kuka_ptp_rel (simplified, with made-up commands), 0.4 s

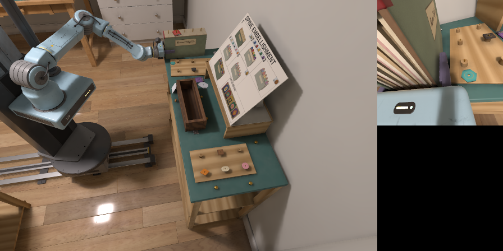R joints -90 83 -63 94 43 -45 -124, 554 530 859, 88 48 -2, 48 -88 1, 72. Torso joints 458. Base. Camera 947 -478 1670, -14 54 -83, 95 31 4

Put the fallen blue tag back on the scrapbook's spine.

PTP_REL {A1 -3.51, A2 -0.99, A3 0.23, A4 6.20, A5 0.61, A6 -3.05, A7 2.21}
